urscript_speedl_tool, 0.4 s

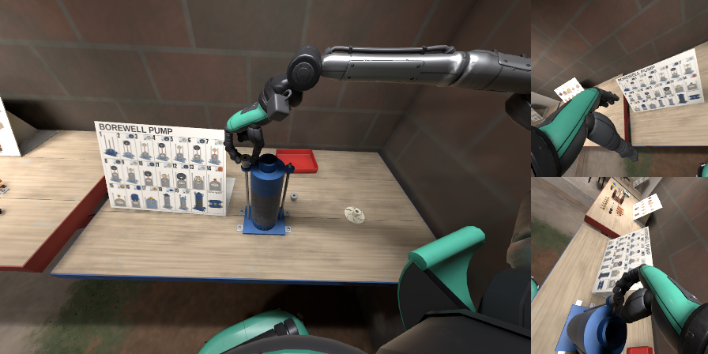R -38 275 325, 1 100 -2, -96 1 27, 19, tips 14 29 124, 24 61 125, 6 64 125, -10 42 56, -22 42 51. L -361 97 185, 0 100 0, 34 0 -94, 96, tips 15 12 123, 21 -106 124, 4 -106 125, -13 -107 122, -28 -104 102. Base. Head -20 40. Camera 1308, 3 72 69, 100 -4 0

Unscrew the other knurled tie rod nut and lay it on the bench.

speedl(in_tool([-0.003, -0.002, -0.001, 0.02, -0.01, -1.98]), a=5) # right
rq_move(245) # right
set_thumb([0.000, 0.000, 0.000]) # right
set_index([0.000, 0.000, 0.000]) # right
set_middle([0.000, 0.000, 0.000]) # right
set_ring([0.000, 0.000, 0.000]) # right
set_little([0.000, 0.000, 0.000]) # right
speedl(in_tool([0.000, 0.000, 0.000, 0.00, 0.00, 0.00]), a=5) # left
rq_move(0) # left
set_thumb([0.000, 0.000, 0.000]) # left
set_index([0.000, 0.000, 0.000]) # left
set_middle([0.000, 0.000, 0.000]) # left
set_ring([0.000, 0.000, 0.000]) # left
set_little([0.000, 0.000, 0.000]) # left
set_base([0.000, 0.000, 0.000])
set_head([0.00, 0.00])
